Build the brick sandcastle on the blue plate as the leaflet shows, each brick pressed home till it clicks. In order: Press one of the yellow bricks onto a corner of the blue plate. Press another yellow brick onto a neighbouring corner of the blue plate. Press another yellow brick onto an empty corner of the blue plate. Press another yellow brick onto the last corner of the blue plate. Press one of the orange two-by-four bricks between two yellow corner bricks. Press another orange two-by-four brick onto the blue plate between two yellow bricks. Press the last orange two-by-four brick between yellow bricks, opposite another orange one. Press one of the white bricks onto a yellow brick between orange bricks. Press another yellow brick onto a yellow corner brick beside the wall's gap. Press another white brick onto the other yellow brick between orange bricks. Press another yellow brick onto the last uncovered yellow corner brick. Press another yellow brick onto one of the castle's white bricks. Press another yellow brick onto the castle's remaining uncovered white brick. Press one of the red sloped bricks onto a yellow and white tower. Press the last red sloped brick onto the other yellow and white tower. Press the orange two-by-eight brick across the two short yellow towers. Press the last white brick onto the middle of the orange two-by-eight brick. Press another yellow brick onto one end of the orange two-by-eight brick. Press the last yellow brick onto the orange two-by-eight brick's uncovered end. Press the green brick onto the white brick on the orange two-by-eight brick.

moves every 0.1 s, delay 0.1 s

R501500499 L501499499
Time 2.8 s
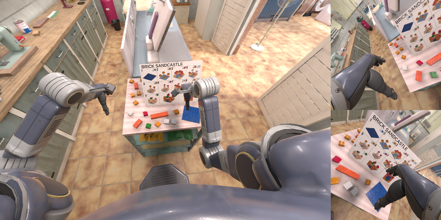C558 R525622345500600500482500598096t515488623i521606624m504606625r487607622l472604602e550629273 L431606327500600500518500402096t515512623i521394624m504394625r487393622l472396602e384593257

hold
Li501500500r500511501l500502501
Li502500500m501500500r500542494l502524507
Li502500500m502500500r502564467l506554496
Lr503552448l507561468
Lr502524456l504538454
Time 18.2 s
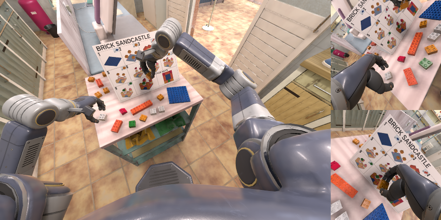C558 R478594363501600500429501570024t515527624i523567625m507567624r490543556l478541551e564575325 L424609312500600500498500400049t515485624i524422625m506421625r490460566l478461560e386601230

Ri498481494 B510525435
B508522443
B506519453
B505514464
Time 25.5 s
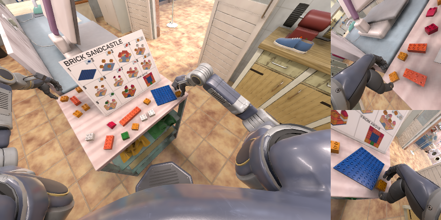C558 R519627363500600500459500591042t515519624i524576625m506576625r490540566l479539559e592599297 L347618352500600500526500403049t515485624i524422625m506421625r490460566l478461560e379584255

R501508499t500510500i500488500m500489500r500500501
R501503499t500510500i500488500m500488500
Rt500501500i500499500m500499500
Rt501515496i499493498m499494497r500500498l500500499
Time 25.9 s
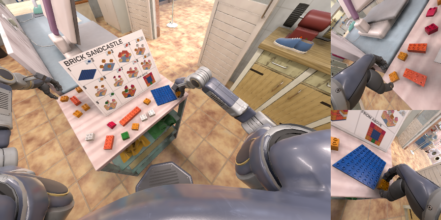C558 R519630363500600500459500591028t515524625i524566626m507567626r490540566l479539560e592601295 L347618352500600500526500403049t515485624i524422625m506421625r490460566l478461560e379584256

Rt503531489i498486495m499487494r500500497l500500497
Rt505540482i497480492m499481491l501500497
R501499499r500500497
R500492499t505540482i497478492m499479491r500500497l501501497
R499482501
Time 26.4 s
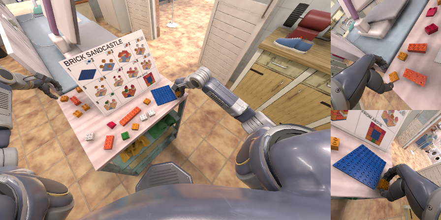C558 R519630363500600500459500591025t515527624i524567625m506567625r491540563l479539557e592601295 L347619352500600500526500403049t515485624i524422625m506421625r490460566l478461560e379584256

R491472508r500500497l500500498
R481468517500501500500t505539482r499500497l500500498e486475533
R470477526e476475537
R465492531t505538484i496479493m500481492r500501497l500501498e469482533
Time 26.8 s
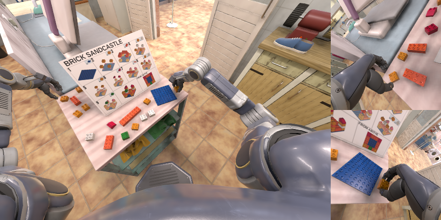C558 R515620367500600500459500591025t515526624i525566625m506567625r490540560l479540554e589595304 L347618352500600500526500403049t515485624i524422625m506421625r490460566l478461560e379584256

R471509526
R482519517t504537484i497480493
R493520507501501500500t504536485r499501499l500501499
R499515501m499482492
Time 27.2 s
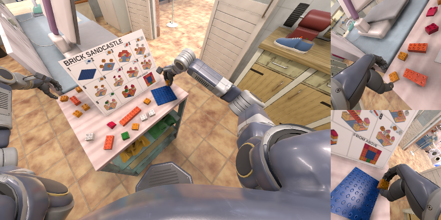C558 R502621377500600499460501591025t515526624i524566626m507567625r491541557l479541552e578590313 L347618352500600500526500403049t515485624i524422625m506421625r490460566l478461560e379584255

R501507499t504535485i497481493r499501499
Rt504534486r500502499
R501500499
hold
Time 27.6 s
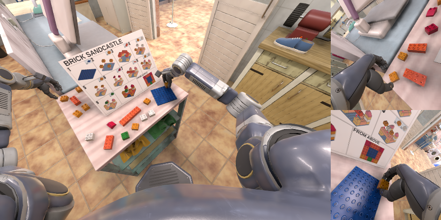C558 R502625378500600500460500592025t515526624i525566625m507567625r490543556l478541551e577592312 L347618352500600500526500403049t515485624i524422625m506421625r490460566l478461560e379584255

L501500499
R501500499500501501500 L501508500500501500500
R500502499 L501518500500502500500t500497500i500503500m500503500
R501504501 L501522500501502500500t500493500m500503499l500500499
R502505502 L501519500t500497500m500503500l501500500
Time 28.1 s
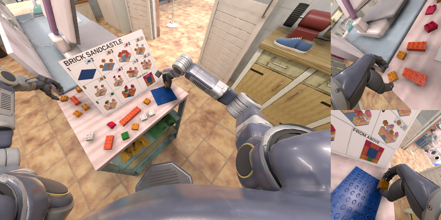C558 R501626378500600500461500592025t515526624i525566625m507567625r490543556l478541551e577593312 L347622352500600500525500403048t515485624i524422625m506422625r490460566l478461560e380586256

R501502498 L501514500500501500500t500490500i500510500m500510500
R500500495 L501508499t500490500i500511500m500511500
R501500499 L501503499t500490500i500512500m500512500
R502501504 Lt500495499i499502499m500502499e499497500
